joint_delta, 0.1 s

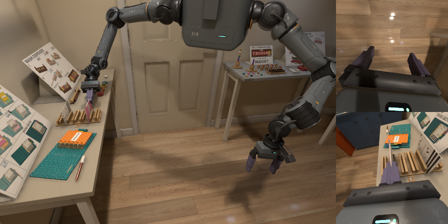R joints -23 86 -32 84 25 36 -108, 425 -529 858, 74 52 -42, 57 -82 0, 2. L joints 16 55 -36 98 -68 -35 -51, 413 355 746, 15 -5 -99, 42 -90 11, 94. Torso joints 426. Base. Camera 1033 215 1361, -76 -35 -55, -42 91 1

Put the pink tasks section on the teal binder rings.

R485525497513531492526498 B500500500
